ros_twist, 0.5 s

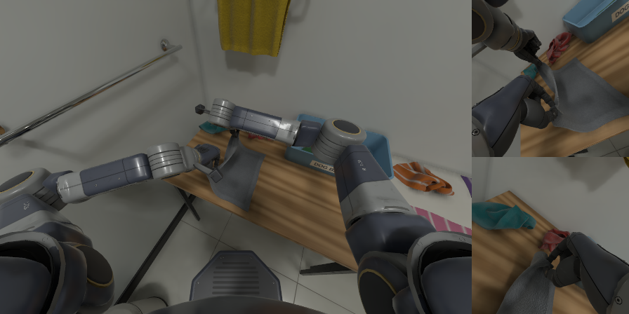R 596 -3 151, 8 -4 -100, 90 -42 9, 0, tips 14 37 123, 16 57 124, 7 45 62, -10 43 56, -22 42 51. L 421 79 151, 8 -4 -100, -90 42 -9, 0, tips 15 -39 123, 16 -56 125, 7 -45 62, -10 -43 56, -22 -42 51. Base. Head 0 52. Camera 109 1 618, 61 0 -79, 0 -100 0

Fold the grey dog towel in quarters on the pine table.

right_twist: {linear: {x: 0.028, y: 0.058, z: -0.072}, angular: {x: 0.02, y: 0.07, z: 0.00}}
right_gripper: {position: 0.000}
right_thumb: {thumb_x: 0.000, thumb_y: 0.000, thumb_z: 0.000}
right_index: {index_x: 0.000, index_y: 0.000, index_z: 0.000}
right_middle: {middle_x: 0.000, middle_y: 0.000, middle_z: 0.000}
right_ring: {ring_x: 0.000, ring_y: 0.000, ring_z: 0.000}
right_little: {little_x: 0.000, little_y: 0.000, little_z: 0.000}
left_twist: {linear: {x: 0.027, y: 0.059, z: -0.071}, angular: {x: 0.03, y: 0.06, z: 0.01}}
left_gripper: {position: 0.000}
left_thumb: {thumb_x: 0.000, thumb_y: 0.000, thumb_z: 0.000}
left_index: {index_x: 0.000, index_y: 0.000, index_z: 0.000}
left_middle: {middle_x: 0.000, middle_y: 0.000, middle_z: 0.000}
left_ring: {ring_x: 0.000, ring_y: 0.000, ring_z: 0.000}
left_little: {little_x: 0.000, little_y: 0.000, little_z: 0.000}
cmd_vel: {linear: {x: 0.000, y: 0.000}, angular: {z: 0.000}}
head: {pan: 0.00, tilt: 0.00}
